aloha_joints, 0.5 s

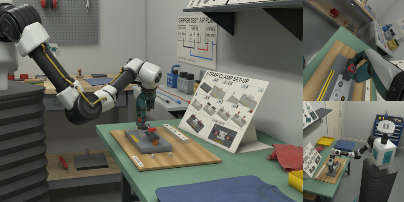R joints 19 25 99 51 -89 -39, 490 -282 96, -1 0 -100, 66 75 -1, 24, tips 15 26 125, 24 65 126, 7 66 125, -10 40 60, -21 40 55. Torso joints 437. Base. Camera -741 -1287 481, 77 60 -19, 61 -79 0
[0.325, 0.430, 1.732, 0.890, -1.555, -0.675, 0.25, 0.015, 0.026, 0.125, 0.024, 0.065, 0.126, 0.007, 0.066, 0.125, -0.010, 0.040, 0.060, -0.021, 0.040, 0.055, 0.437, 0.000, 0.000, 0.000]

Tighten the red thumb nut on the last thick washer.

[0.209, 0.102, 1.872, -0.045, -1.447, 0.229, 0.10, 0.017, 0.039, 0.121, 0.023, 0.058, 0.124, 0.006, 0.059, 0.123, -0.011, 0.042, 0.056, -0.021, 0.041, 0.052, 0.437, 0.000, 0.000, 0.000]
